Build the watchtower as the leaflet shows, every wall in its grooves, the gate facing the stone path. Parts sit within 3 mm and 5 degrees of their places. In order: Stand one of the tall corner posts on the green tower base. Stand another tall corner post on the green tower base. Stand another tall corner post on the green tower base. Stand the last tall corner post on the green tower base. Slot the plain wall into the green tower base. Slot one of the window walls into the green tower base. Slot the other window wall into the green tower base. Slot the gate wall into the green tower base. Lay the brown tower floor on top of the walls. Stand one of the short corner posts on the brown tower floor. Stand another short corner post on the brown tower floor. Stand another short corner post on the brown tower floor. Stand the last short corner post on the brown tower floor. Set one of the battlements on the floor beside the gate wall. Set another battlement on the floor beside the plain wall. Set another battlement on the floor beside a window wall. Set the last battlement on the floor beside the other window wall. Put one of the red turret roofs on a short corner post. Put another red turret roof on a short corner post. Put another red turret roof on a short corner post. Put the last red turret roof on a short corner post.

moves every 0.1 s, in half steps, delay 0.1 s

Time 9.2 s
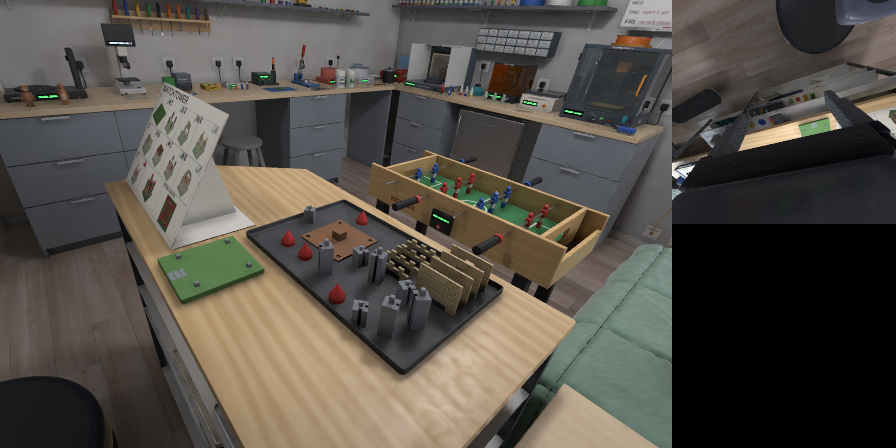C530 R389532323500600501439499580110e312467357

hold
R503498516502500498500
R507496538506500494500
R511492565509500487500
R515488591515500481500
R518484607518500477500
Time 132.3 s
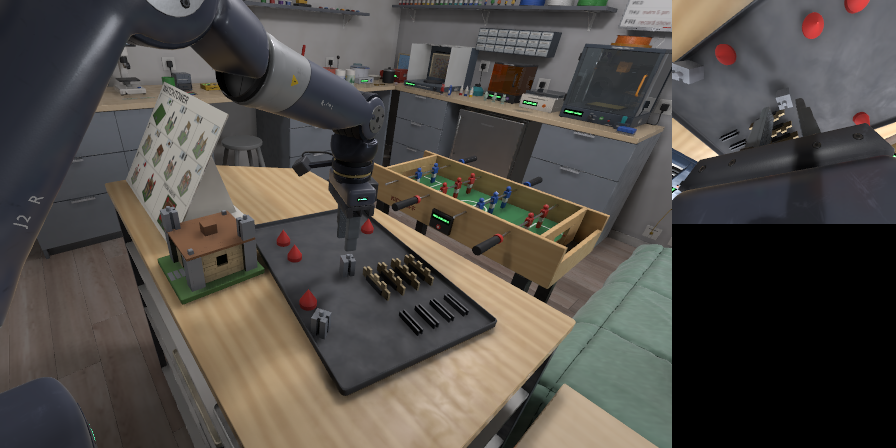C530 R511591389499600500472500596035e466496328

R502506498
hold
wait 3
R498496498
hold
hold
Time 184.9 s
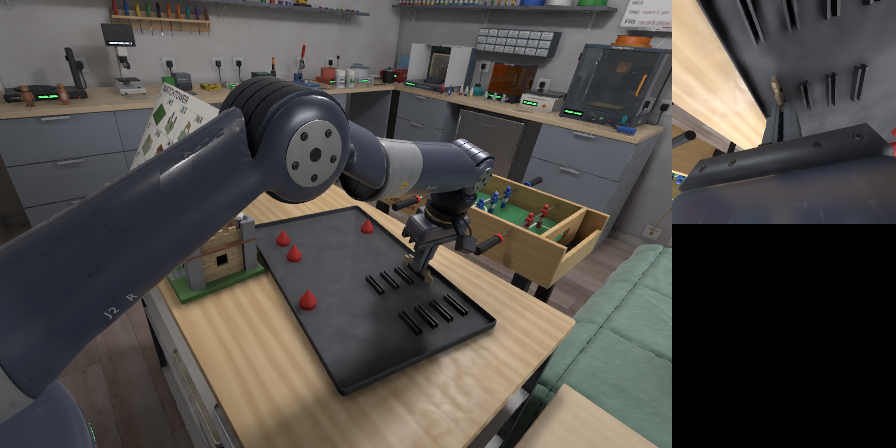C530 R547604392489598519412499452004e490524329

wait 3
R496476498
R488454499500504500500
R460440501500512498500
R430444503500520500500
R412446504500528500500
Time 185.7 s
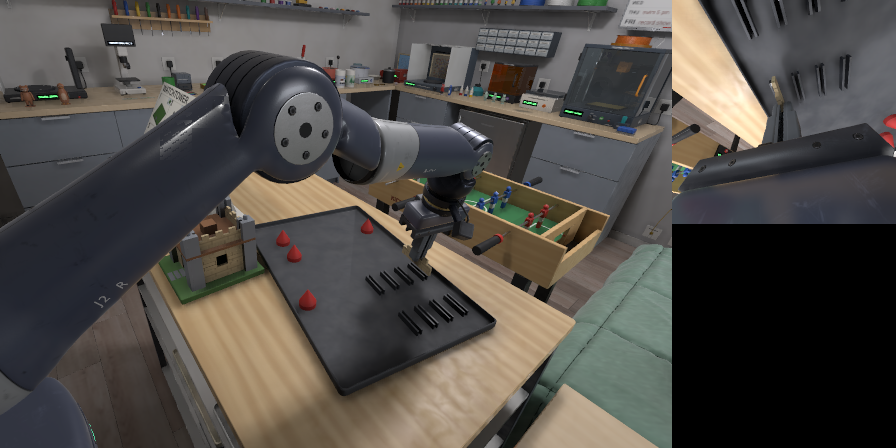C530 R543596392490598519410500456004e487516327

R406452505500532500500
R404458505500534500500
R404464505500534500500
R406466505500534500500
R408466505500534502500
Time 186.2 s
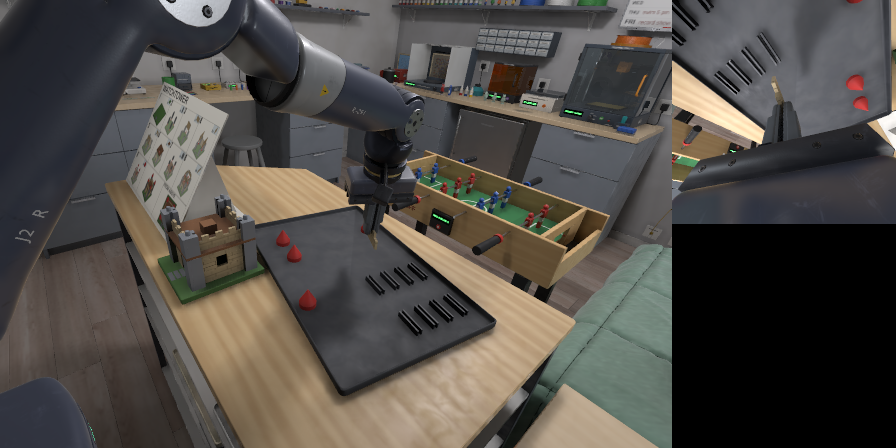C530 R518584394497598521401500485004e468494323

R410466505500536502500
R412468502500536500500
R412468502500536500500
R410468505500536502500
R412468504500536502500
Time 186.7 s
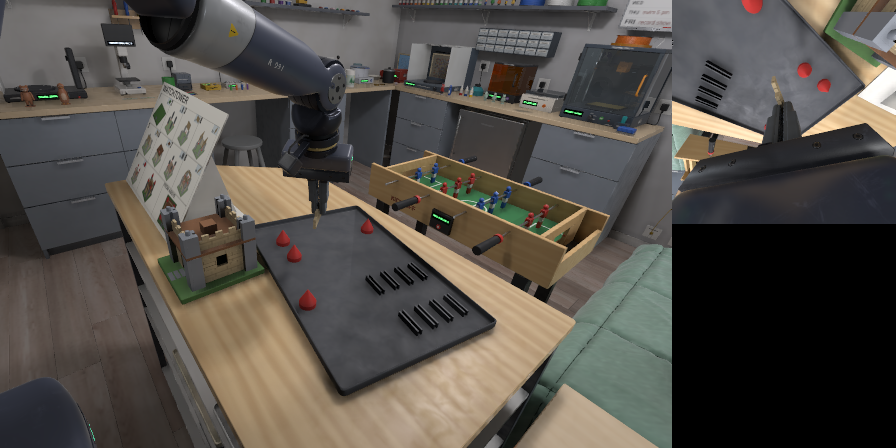C530 R494576395504598520402501518004e451482318

R412468502500536502500
R412468502500536500500
R408468503500536500500
R404468505500536502500
R402472503500536502500
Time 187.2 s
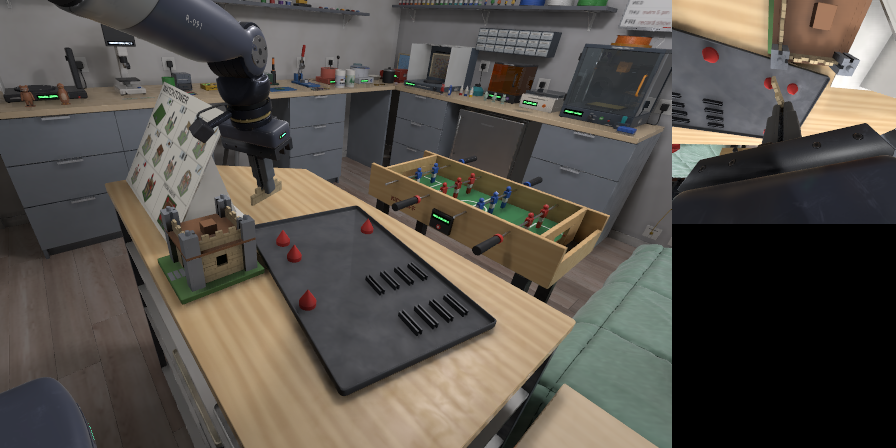C530 R470567396511598518413501550004e438476313

R400480503500534502500
R400490503500532502500
R414514502500528502500
R432536503500524500500
R460548501500516502500
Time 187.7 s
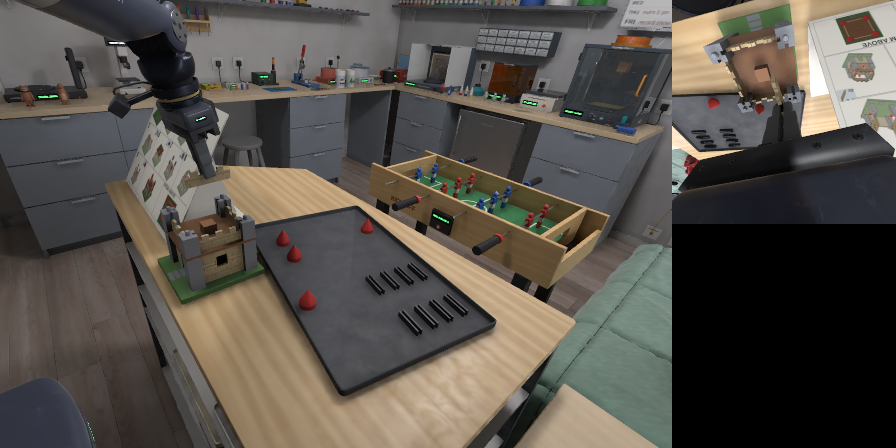C530 R444564398515598513432501574004e428475312

R486542499
R500524496
hold
hold
hold
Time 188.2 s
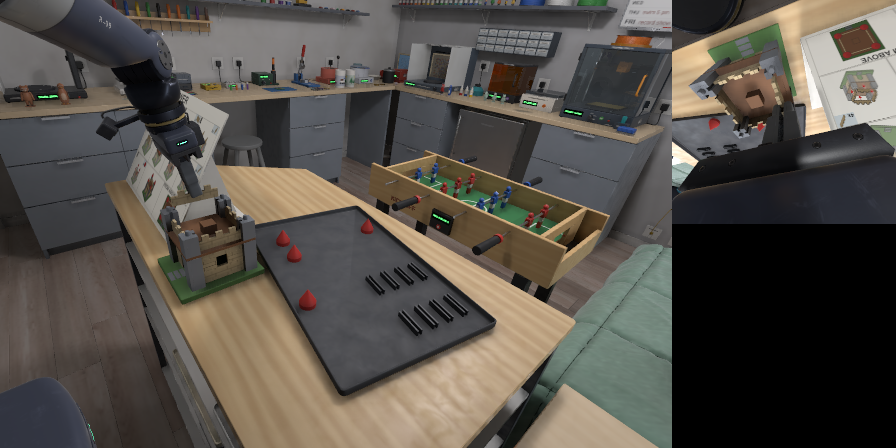C530 R439573398515598512438500578004e427477315

hold
hold
R502498500
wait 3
R500502498
R500506498500502498500
R502508498
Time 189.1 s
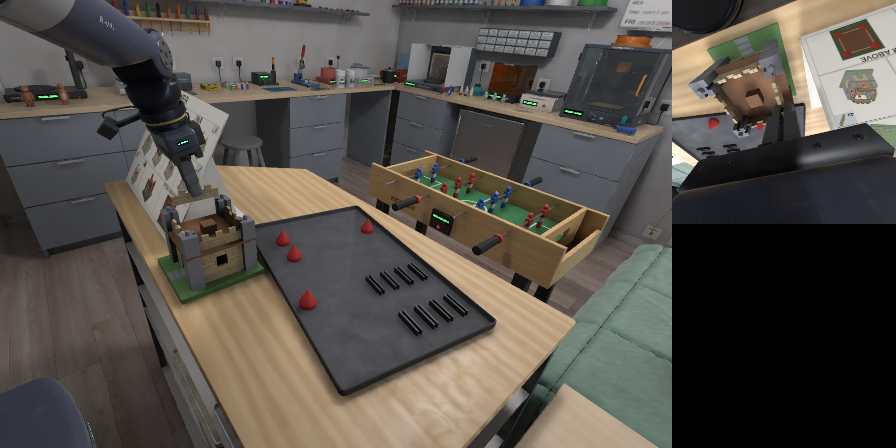C530 R439573398515598512438500578004e427477316

R502508498
R502508496
R500508496
R500506498
hold
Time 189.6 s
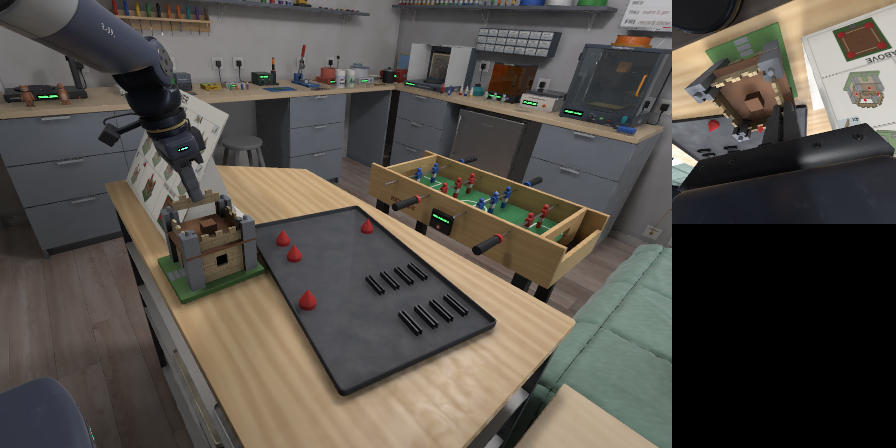C530 R439576398517598512438501579004e427477317

hold
hold
hold
R500518498
R500536498
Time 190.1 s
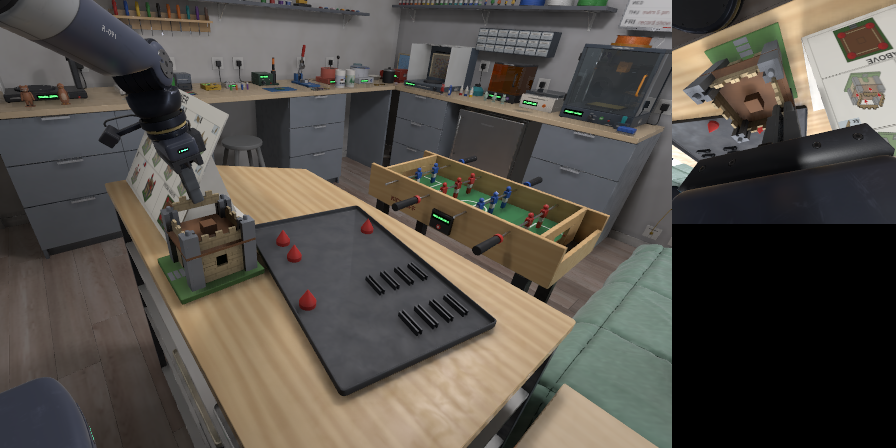C530 R439577398516598512438501579004e427477317

R500538498
R500526498
R502514498
hold
hold
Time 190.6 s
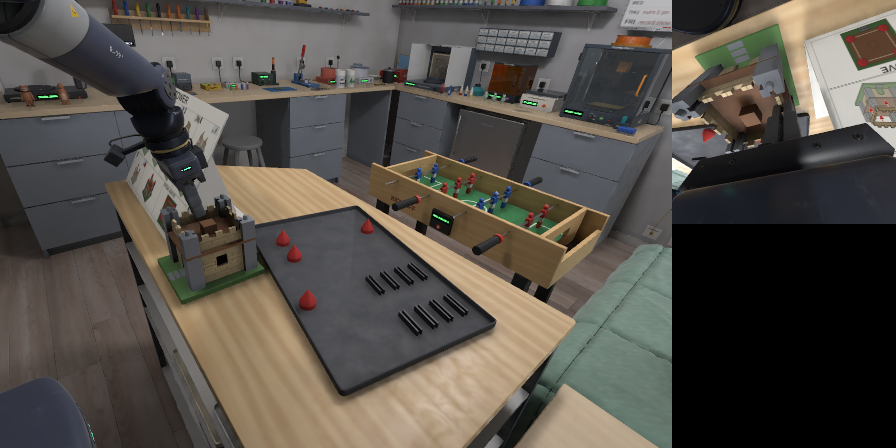C530 R439584398517598512438501579004e427479321

hold
R500498498
R500498498500500500514
hold
hold
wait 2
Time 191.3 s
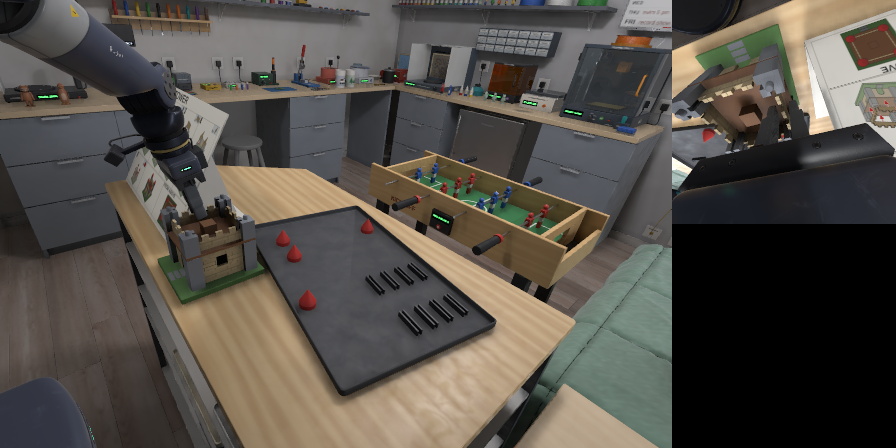C530 R439584398517598512438501579018e427479321

hold
R502474498
R508452497500498500524
R536446497498490502500
R568454499494482506500
R592472501495478508500
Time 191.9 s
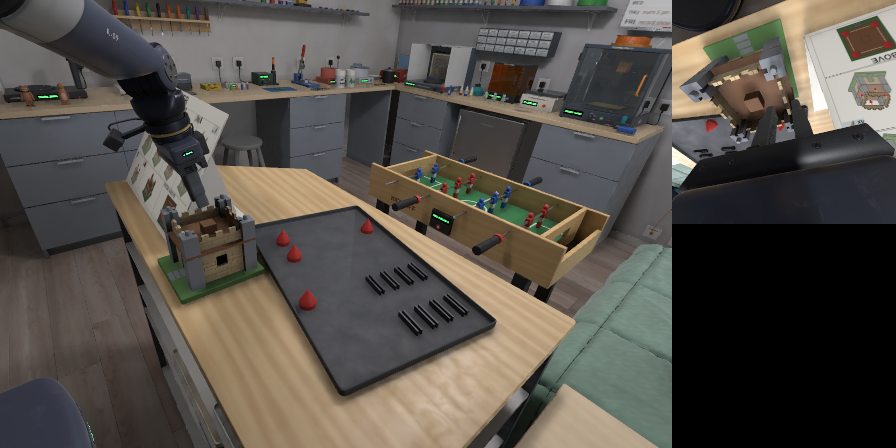C530 R442576398516598512436501577028e428477317

R600494499493474509500
R602512498490472507500
R602524498490470507500
R598538499490470507500
R588552498490472507500
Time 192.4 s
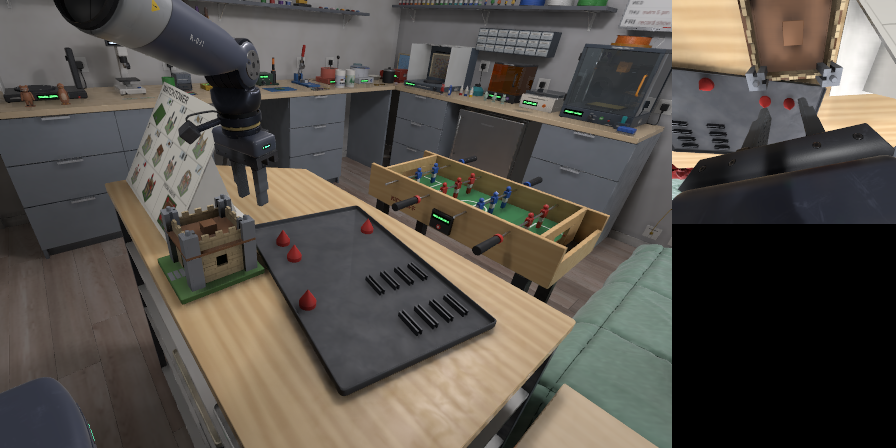C530 R468575398505600507419500559042e441481321

R568566497490474505500
R546572497492480503500
R524564496496486502500
R510546497498492500500
R502524498
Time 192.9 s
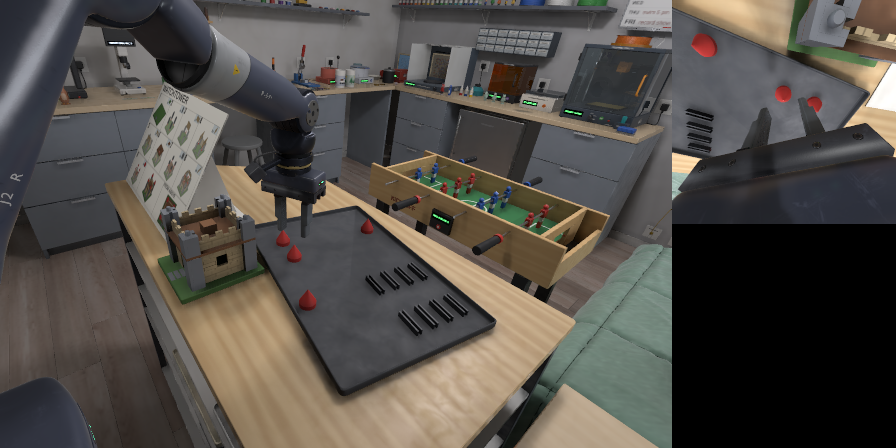C530 R484592398499600500408499540042e453492332

R498506498
hold
hold
R500520498
R500542498502500502500
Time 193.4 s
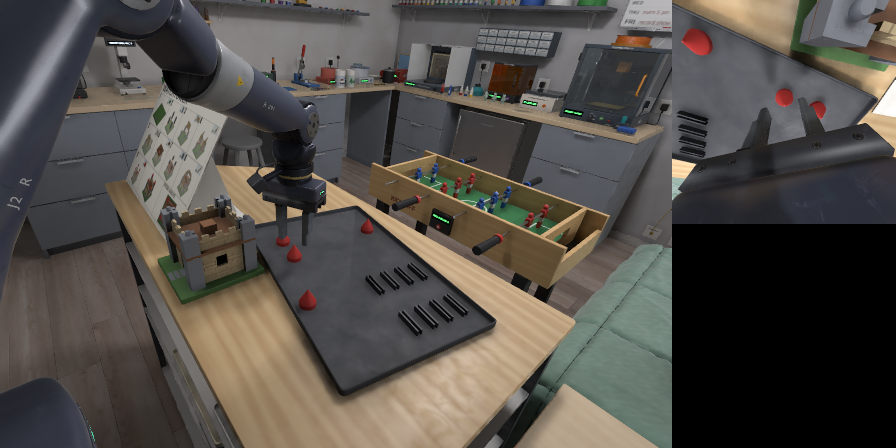C530 R485596398500600499408500539042e453494333

R500550498
R500544496
R500526496
R500508498
hold
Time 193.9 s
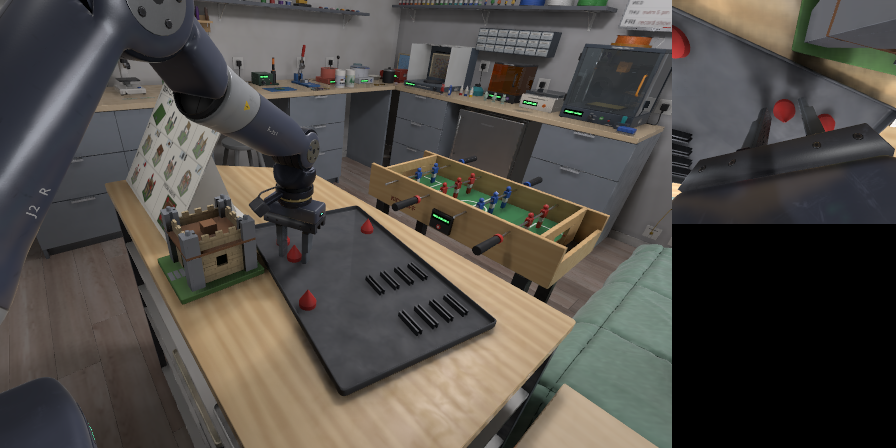C530 R484607398499600500408499539042e455498336

R500498498500500500479
hold
hold
hold
hold
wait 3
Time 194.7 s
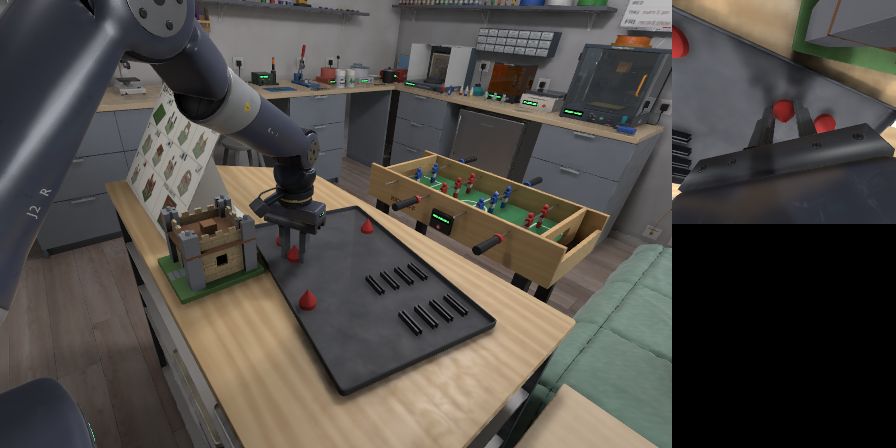C530 R485607398499600500408499539029e455498337

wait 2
R498474498
R498450496
R496422494
R489406491
R479398484
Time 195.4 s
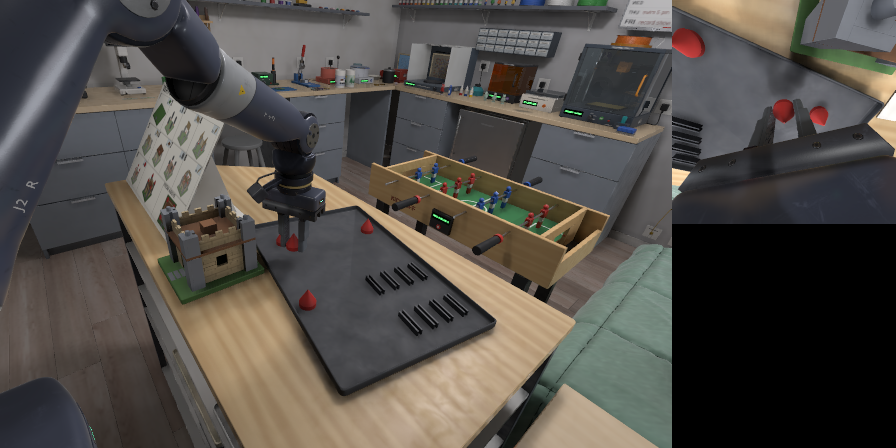C530 R484597398499600500408499539029e453494333

R470404476
R455412467
R443426458
R430448449
R420466442
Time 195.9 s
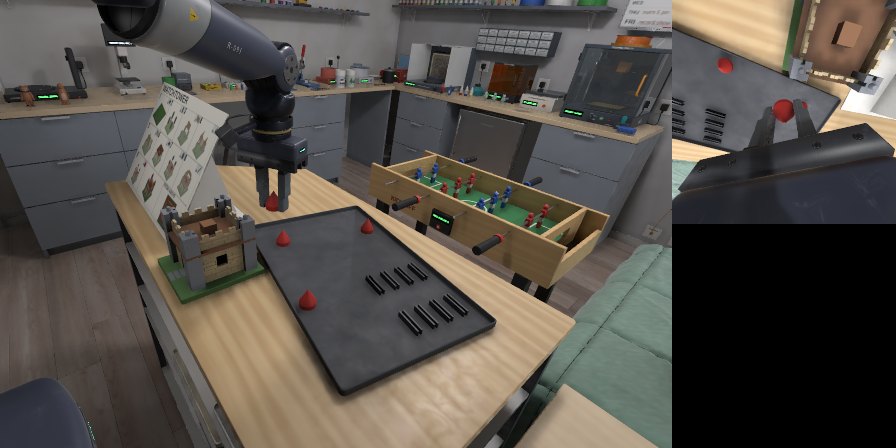C530 R474573391499600500408499539029e444481319

R415484440
R415496440
R420506442
R430514449
R449524464
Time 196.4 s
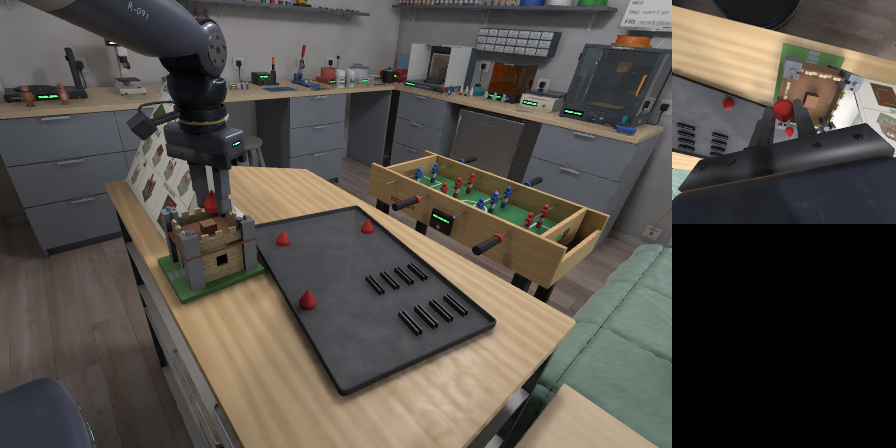C530 R452569376499600500408499539029e433472303

R472528478
R491518491
R498506498
hold
hold
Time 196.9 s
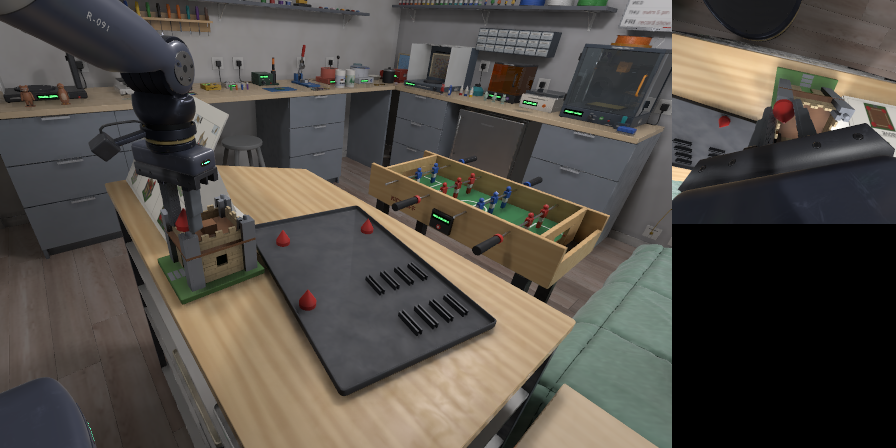C530 R445574370499600500408499539029e430471300

R502500498
R502504498
R502508498
R502510498
R500510498
R500510498
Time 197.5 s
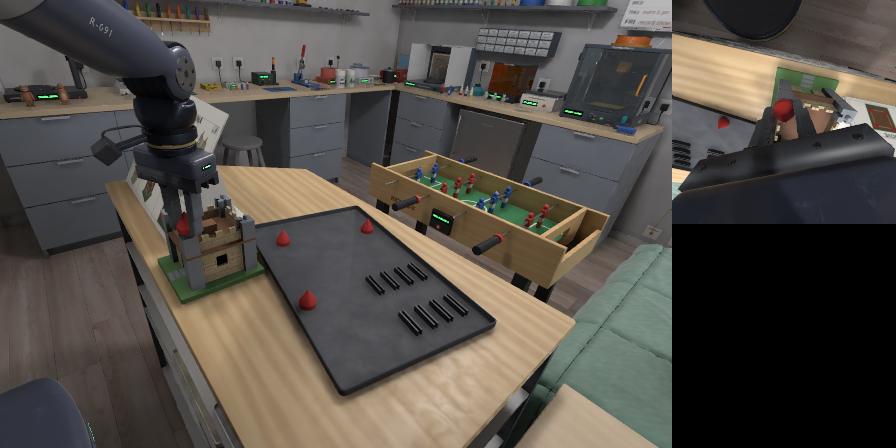C530 R445576370499600500408499539029e431471301

R500510498
hold
hold
hold
R502500498500500500512
hold
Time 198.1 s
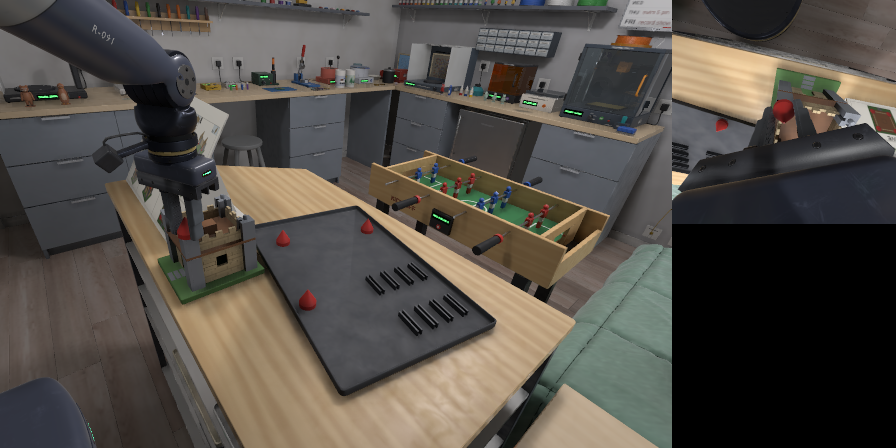C530 R445578370499600500408499539029e431471302

hold
hold
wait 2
R500474500
R506448498500502500500
R532438494500508500500
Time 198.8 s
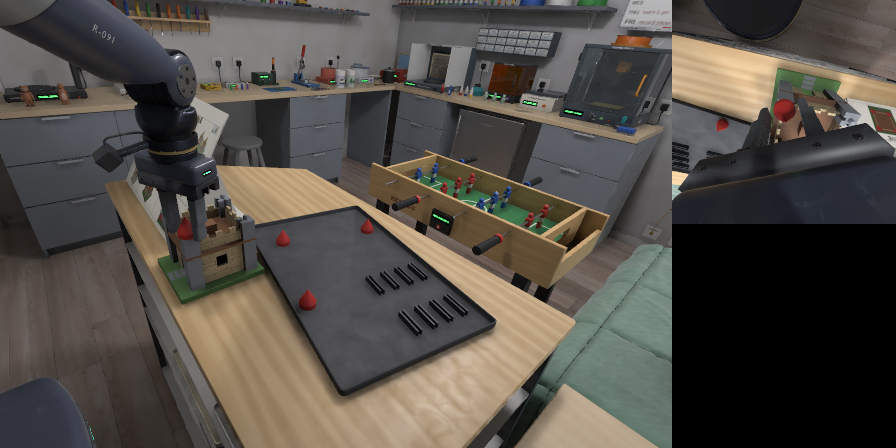C530 R445576370499600500408499539041e431471301

R561448489500516500500
R585486490500524500500
R597526487500528498500
R601548487500530498500
R599556487500532500500
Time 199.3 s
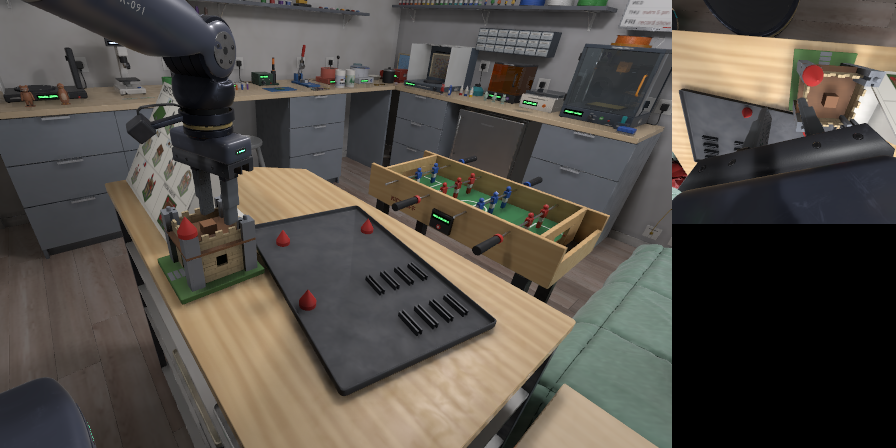C530 R462569368499600500415499553041e435471299

R597560487500530500500
R593562487500528498500
R585564488500526498500
R571564489500524498500
R548558492500516498500
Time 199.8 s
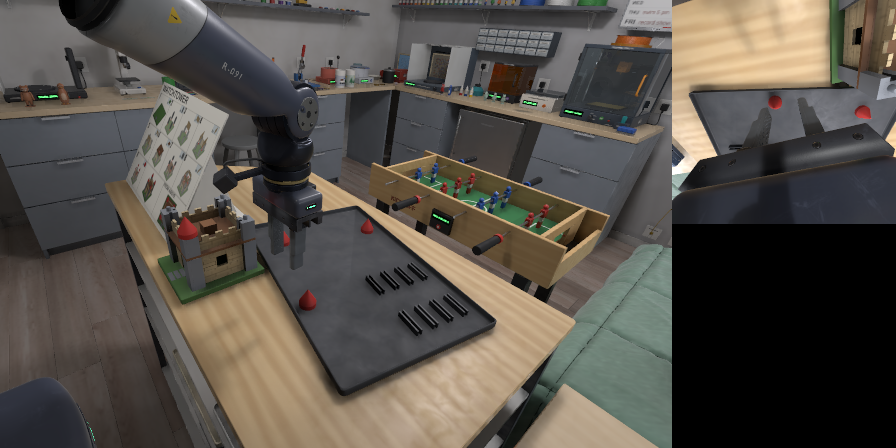C530 R487586365499600500433499574041e449477309

R526546496500508500500
R510524497
R502508498
R498500498502500498500
hold
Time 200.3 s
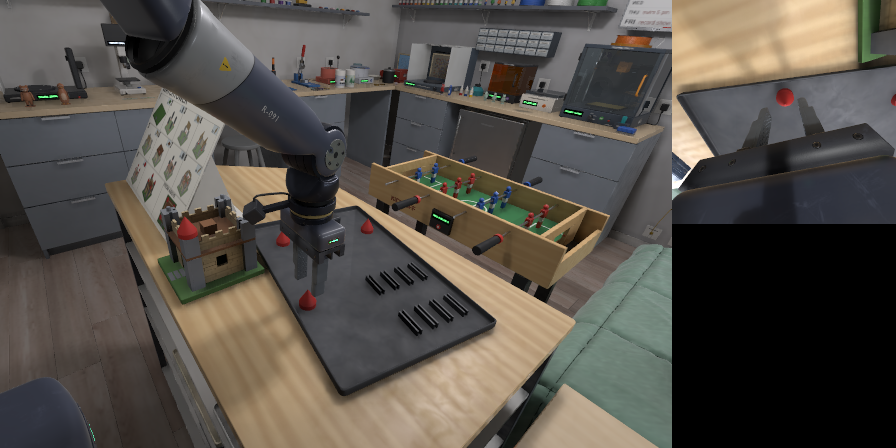C530 R494596365499600499439500580041e456482314

R500498498
R500502498
R500520500
R498540500
R498548500
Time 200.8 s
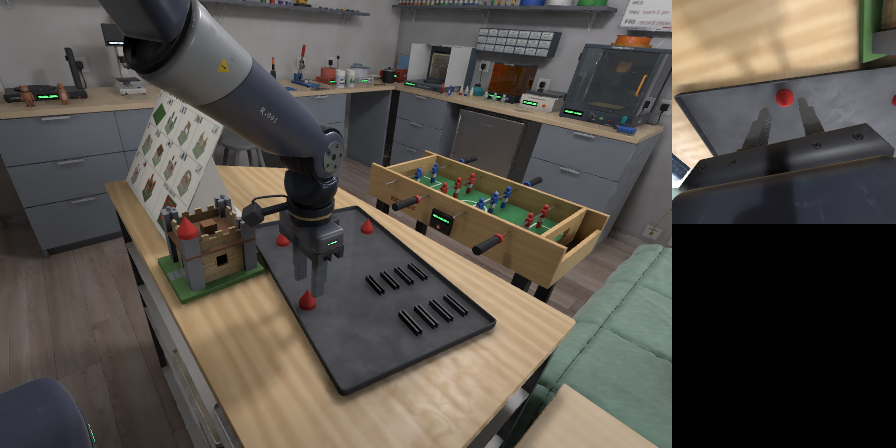C530 R494598365499600500440500580041e456482315

R500544498
R500528498
hold
hold
R500498498500500500479
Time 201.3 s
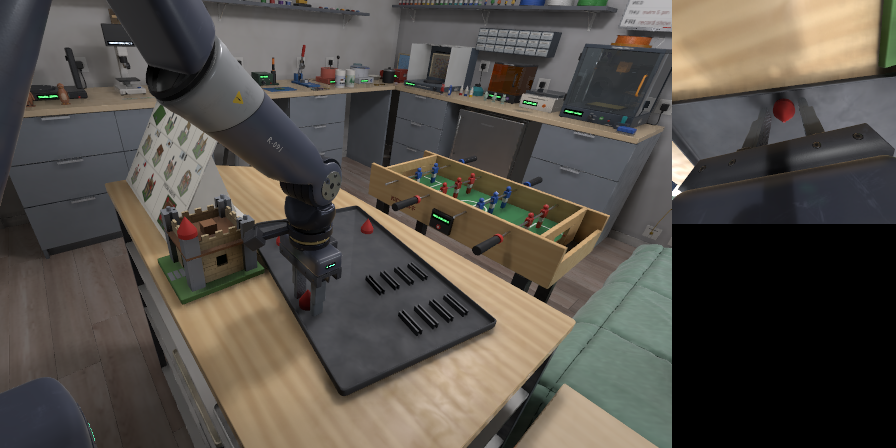C530 R494607365499600500440500580041e459486319

hold
hold
hold
hold
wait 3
R498474500
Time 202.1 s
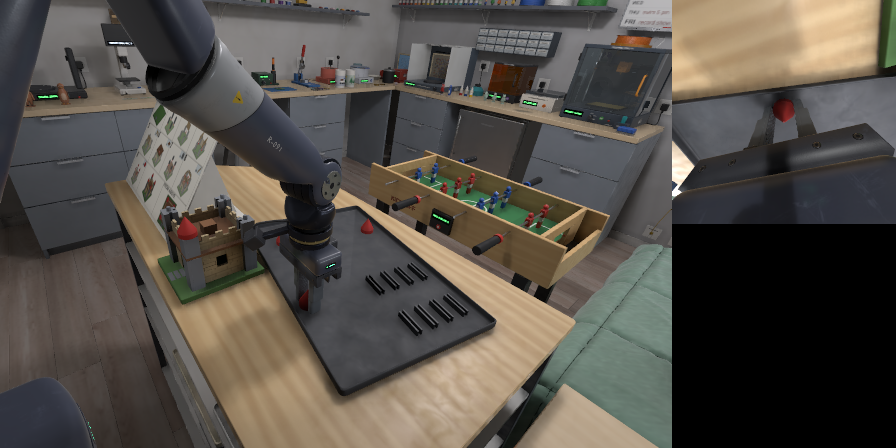C530 R494607365499600500440500580029e459486319

R494446502
R485420509
R471406518
R454408529
R441418540
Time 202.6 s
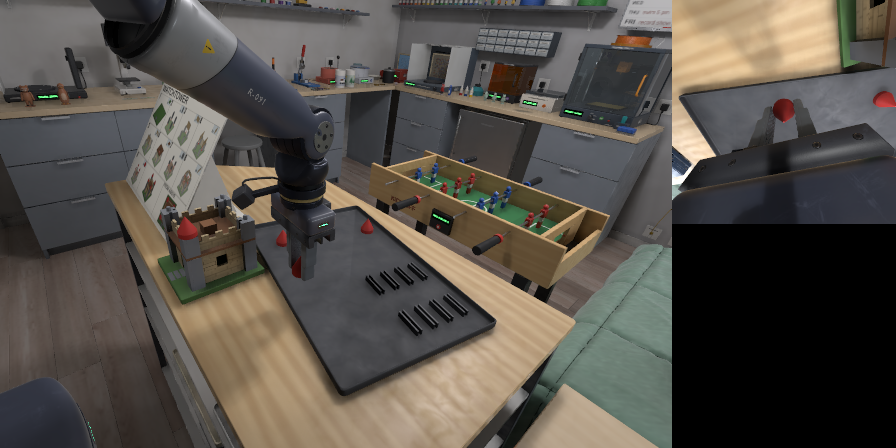C530 R490588368500600500440500580029e452480313

R431432549
R426442554
R424452556
R428466551
R447492538
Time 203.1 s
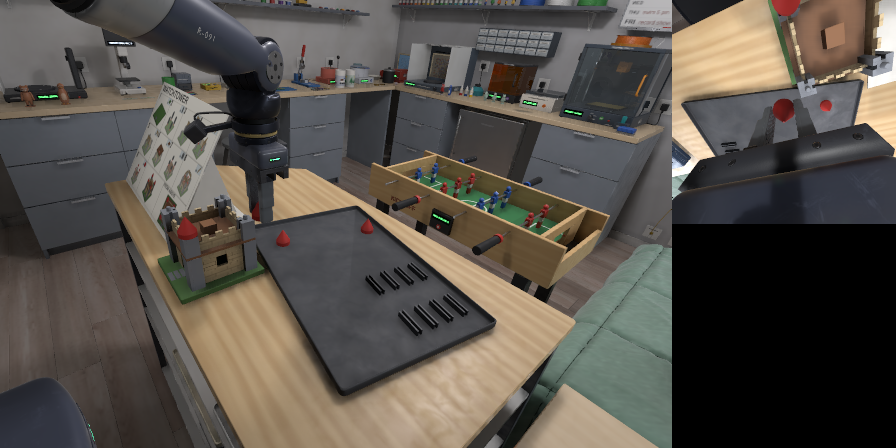C530 R470572382500600500439500580029e442477312

R469516520
R486516507
R496506500
hold
hold
R500500498
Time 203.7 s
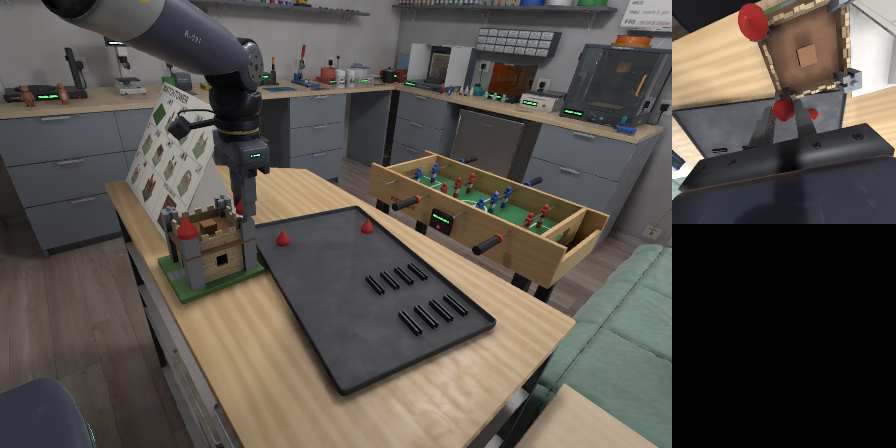C530 R464574386499600500439500580029e439478315

R500506498
R500510498
R500510498
R500510498
R500510498
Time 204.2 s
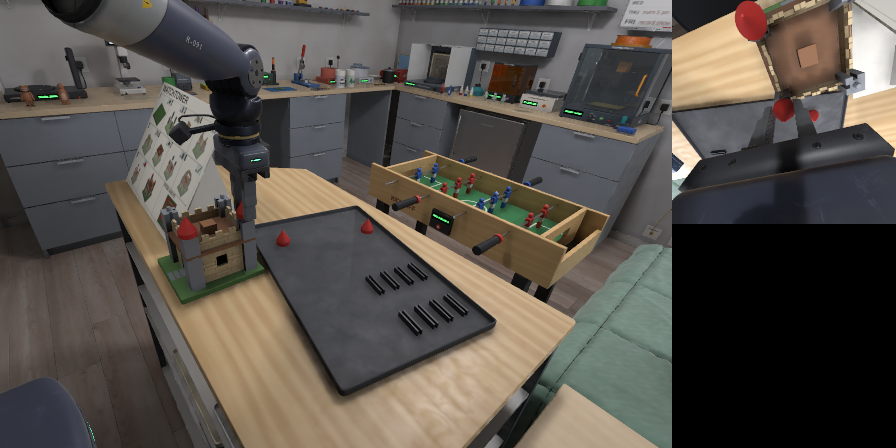C530 R464576386499600500439500580029e440478316

R502508498
hold
hold
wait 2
R500498498500500500512
hold
